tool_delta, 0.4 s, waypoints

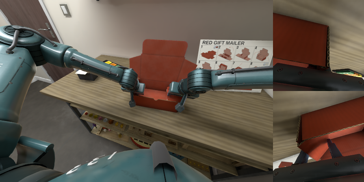R 204 338 344, 6 83 56, -97 -8 22, 52. L -2 368 399, 13 82 55, -97 0 24, 9. Base. Head 12 42. Camera 399, 0 67 74, 100 0 0

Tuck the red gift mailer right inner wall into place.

R487506484484513498497 L503506504502499502498 B500500500 E500500
